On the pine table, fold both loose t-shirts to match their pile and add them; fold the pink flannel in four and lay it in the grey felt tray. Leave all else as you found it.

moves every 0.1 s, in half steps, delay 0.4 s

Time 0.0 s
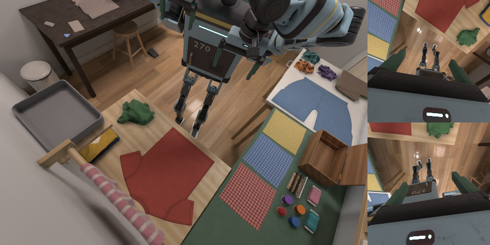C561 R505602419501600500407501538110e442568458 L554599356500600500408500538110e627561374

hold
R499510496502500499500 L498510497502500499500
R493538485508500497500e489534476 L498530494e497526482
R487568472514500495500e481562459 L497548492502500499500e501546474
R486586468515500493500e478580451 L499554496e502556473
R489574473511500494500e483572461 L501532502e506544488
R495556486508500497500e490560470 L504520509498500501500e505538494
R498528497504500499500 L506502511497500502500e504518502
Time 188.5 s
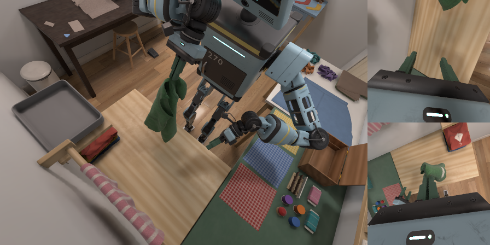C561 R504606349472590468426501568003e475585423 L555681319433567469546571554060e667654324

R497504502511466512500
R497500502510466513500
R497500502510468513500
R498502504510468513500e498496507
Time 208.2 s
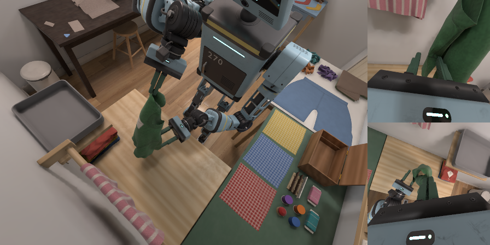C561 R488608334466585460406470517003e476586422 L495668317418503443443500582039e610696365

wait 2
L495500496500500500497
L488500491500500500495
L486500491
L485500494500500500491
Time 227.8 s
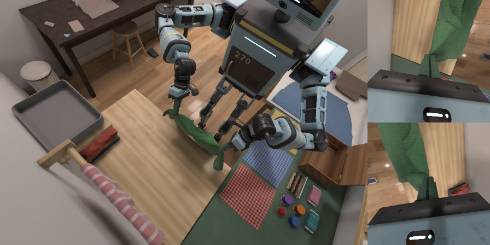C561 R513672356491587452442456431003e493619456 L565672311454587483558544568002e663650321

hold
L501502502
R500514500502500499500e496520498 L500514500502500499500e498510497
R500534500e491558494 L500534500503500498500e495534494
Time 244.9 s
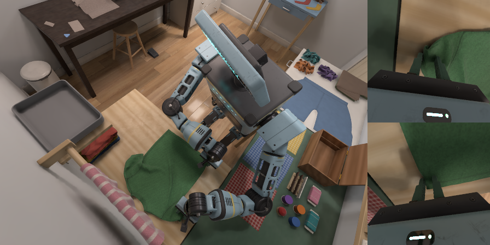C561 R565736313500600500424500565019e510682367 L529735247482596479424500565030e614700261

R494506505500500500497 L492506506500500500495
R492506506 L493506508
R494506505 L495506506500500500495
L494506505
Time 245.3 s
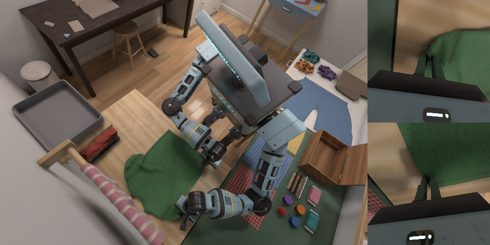C561 R564736313500600500424500565010e509682368 L528735248482596479424500565014e612700261

R494506502 L497506502
hold
hold
hold
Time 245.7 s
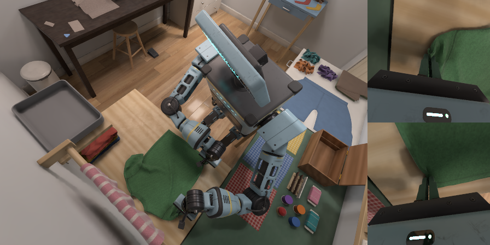C561 R563736314500600500424500565005e508682369 L527735249481596479424500565004e611701262

hold
R497496502 L495486504
R495486504e492486499 L492466509
R494476505500500500495 L486448511498500501500
R493472508 L484444515
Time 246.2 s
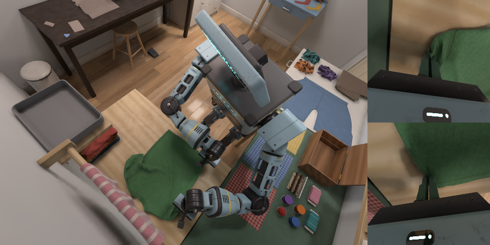C561 R563736314500600500424500565005e508682369 L526735249482596478424500565004e611701262

R490474507498500497500 L476446521496500498500
R487480510495500494500 L468454527496500495500
R485484514492500489500 L459464536494500492500e439474506
R484488515489500486500 L456474541493502490500e438460502
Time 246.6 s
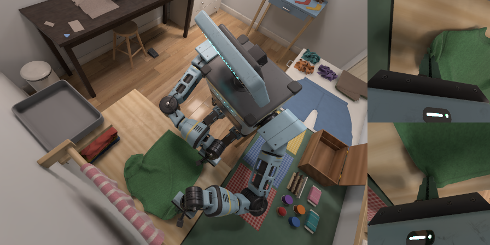C561 R562732315500600500424500565003e506680369 L524726252481596478424500565004e607698261

R481494517486500485500 L451484545489502488500e432452504
R481496517484500482500 L450496546486500485500e427450513
R481500517481500479500 L450502546484500482500e421448522
R482500516480500477500 L454504542483500481500e421446528
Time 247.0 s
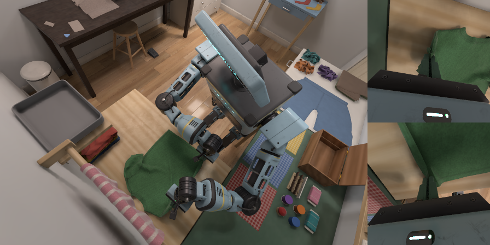C561 R559728318507600494424509564003e499680375 L515718259486596474424507565004e594692262

R484502515480500477500 L459510539481500479500e424450535
R486506511480500477500 L463518533481500479500e427452543
R487510510481500479500 L469526529481500479500e436466551
R490512510483500481500 L474534525483500481500e444486558
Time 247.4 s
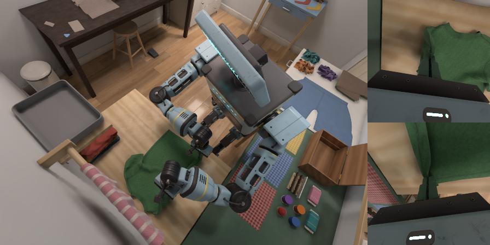C561 R554728321522596481427529562003e491685388 L505718268498593463426524563004e578681266

R492512506483500481500 L480540520484502482500
R494514505484500482500 L485542514485502484500
R495514504488500484500 L490538510486500485500
R497512502490500487500 L492532509489500488500
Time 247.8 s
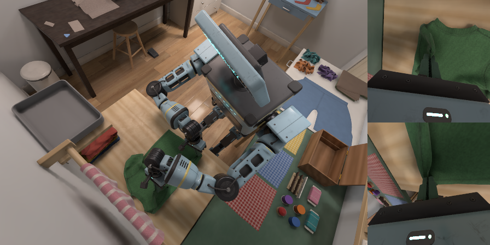C561 R552730324536588469433548557003e487692403 L498723274513586451431544558004e563674277

L495520504
hold
hold
hold
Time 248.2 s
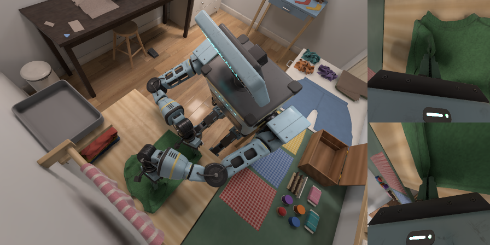C561 R551733325547579461440561551003e487697413 L495731276522579442437557553004e556676288

hold
R495502506499500498500 L495502506
R490502510 L488502511501500502500
R485500514498500497500 L484502515
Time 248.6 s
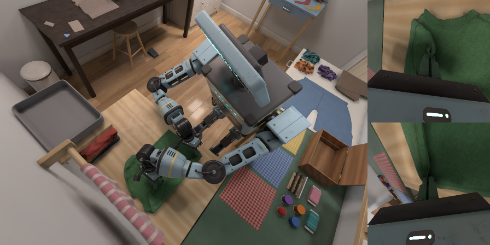C561 R551733325547579460440561551003e487697413 L495732276522578442437557553004e556677289

R484500515498500497500 L484502515502500503500
R485502514498500497500 L484502515
R487502512 L487504510501500502500
R492500506499500498500 L492502506
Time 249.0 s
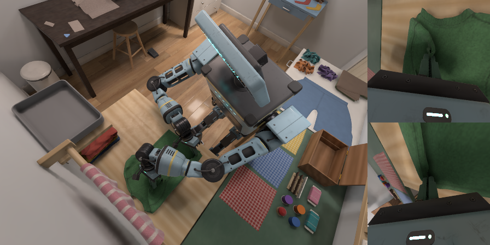C561 R548733326548578460441563551003e486697416 L493732278522579443437556553004e554677292

hold
hold
hold
hold
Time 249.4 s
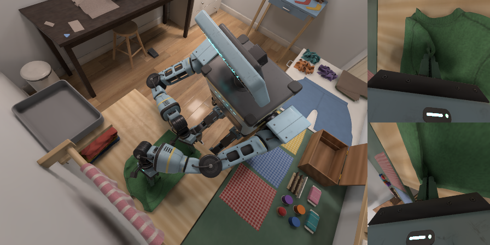C561 R546733329549577459442564550003e485697421 L490733280521580443436555554004e552676295

hold
R503496498500500500510 L503498498502500499510
R506494495500500500519 L506494495502500499518
R508492494 L508492491
R508492494500500500513 L508492491500500500513
R507492492 L508494494
R506494495 L506496495
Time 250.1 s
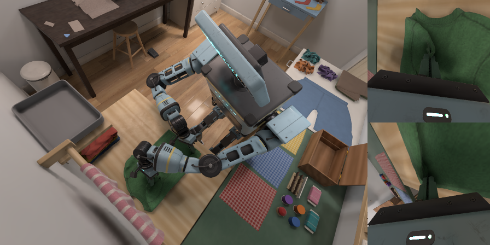C561 R546733328549577458442564550012e485697420 L490732280521580444437555554013e553676294

R503496498
R500498500 L500498500
R494498505 L498498507
R488498511 L497496515
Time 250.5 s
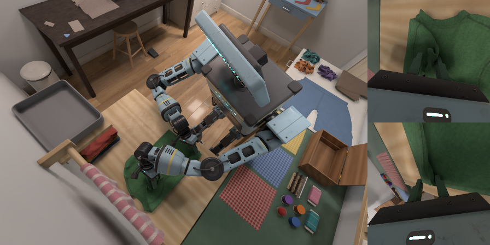C561 R548731327549577458442564550033e485697418 L492731278521580444437555554033e554676291

R482494516 L493494523
R479492519 L491492527501500502500
R479486519 L492486526504500505500
R482482516 L494482525506500508500
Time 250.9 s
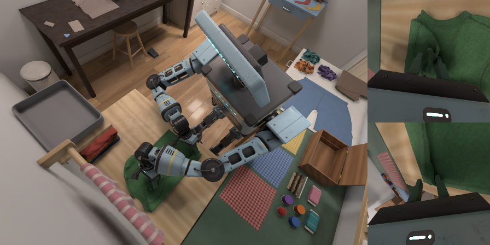C561 R547730327549577458442564550033e485696419 L492730279521580444437555554033e554676292

R484476515e485478517 L494476522508500511500
R482474516501500502500 L489474521514500515503
R468478524506500508500 L472474526517500519500e502486486
R457482533514500515500 L455478530520498523500e496484501
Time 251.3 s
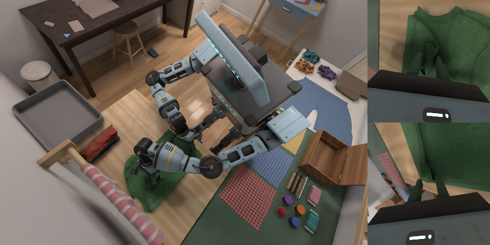C561 R543728331549577458442564550033e483694424 L490728285519581445435552555033e553675293

R451486538519500521500 L444482535521500524500e488484511
R449492539522500526497 L441488535520500523504e486488521
R449496539526500528500 L441490535519500521500
R451496538526500528500 L444492535517500519500
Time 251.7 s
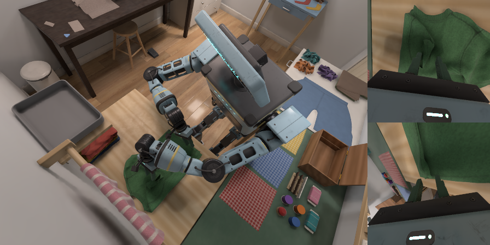C561 R537723336546580461439560552033e479687427 L486723290508588454430538560036e553673290

R454500535525500529500 L453498534515500516500
R455502534525500529500 L457502533517500515503
R459504532525500526500 L463504531515500513500
R463504528523500523497 L468504527512500513500
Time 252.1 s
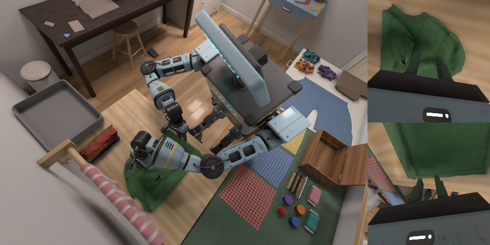C561 R526721344529592475430539560030e475678426 L473720297493594467425517564040e550671296

R471504522517500519500 L474504525508500511500
R479504519514500515500 L481504517506500508500
R487502510507500510500 L490502510504500505500
L497502502501500502503
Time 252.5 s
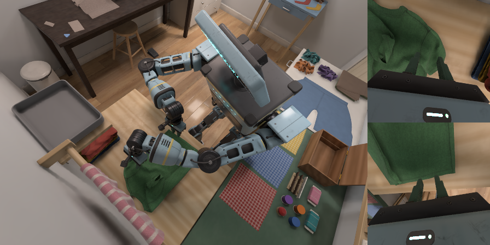C561 R517722351510599492425513565029e474673422 L464720304483596478424502565043e548670301

hold
L500500500
hold
L500500500500500500503
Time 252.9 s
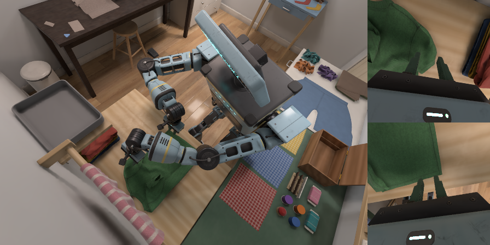C561 R513722354500600500424500565027e473671421 L461721307478596482424495565043e548671303

hold
hold
R494512502 L496512501497510502495
R486526505 L490526503494520505490
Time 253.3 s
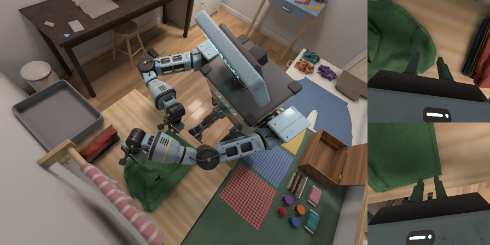C561 R513722354500600500424500565027e473671421 L461721307479596482424495565046e548671303

R482538509 L487540502492526506500
R479542509 L485542504490528507496
R483540508e502510516 L488542504492524506500
R488536507e501506512 L491536504494518505500
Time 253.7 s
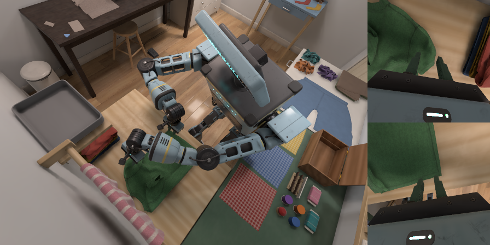C561 R512725354500600500424500565027e474672422 L460724307476595481429496570036e548672303

R492526503 L494528502
R498520501 L499520498
R500514500 L500512500
R502510499500500500496 L500510500500500500494
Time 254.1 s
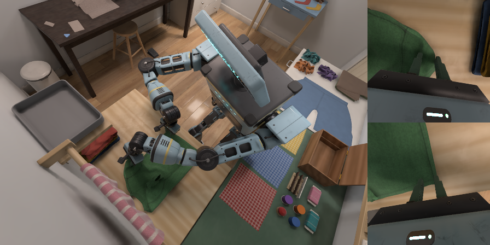C561 R508733356500600500424500565027e474675426 L457732308469593481442498582032e549677304

L502510499
R502506499500500500495 L502510499500500500493
L503510498
R503504498502500499495 L504510495502500499495
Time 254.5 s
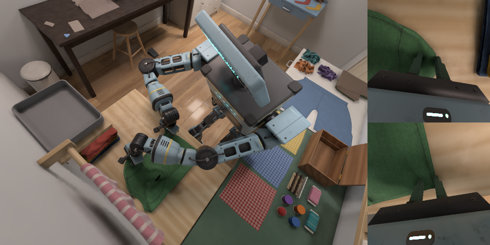C561 R508736356500600500424500565023e474676426 L457735308468593480443498582028e549678305

R504504495 L505510494
R504504495500500500496 L507508492502500499494
R504504495 L507508490
R506506495500500500497 L506508491502500499497
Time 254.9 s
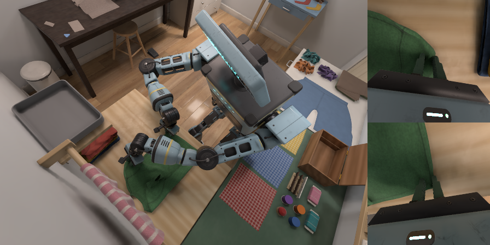C561 R508736356500600500424500565014e475677426 L457735308468592480444498583016e550678304

R506506495 L506508491
R505504496500500500495 L504508492
L505508494
R502506499 L504508495
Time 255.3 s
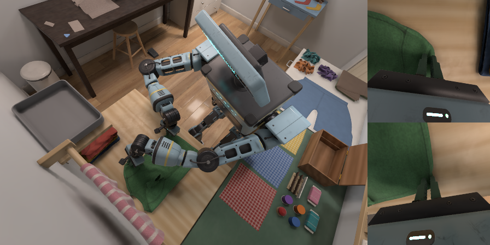C561 R509736355500600500424500565005e475677424 L458735306467593481444497583006e551679302

R502506499502500499500
hold
hold
R503492498 L506492495503496500500
